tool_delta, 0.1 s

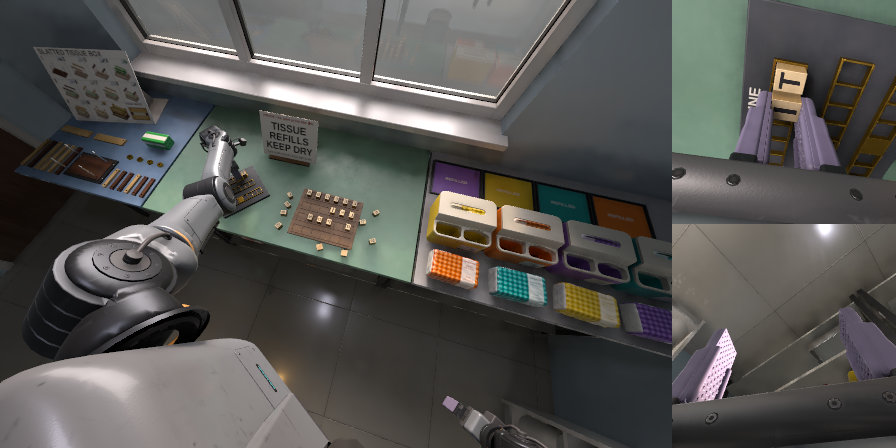R 346 765 -236, 0 100 0, -71 0 71, 94. L -434 809 599, 0 100 0, 53 0 -85, 23. Base. Head 45 66. Camera 1652, 0 91 41, 100 0 0

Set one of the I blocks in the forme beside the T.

L501500508500500500477 B500500500 E500500
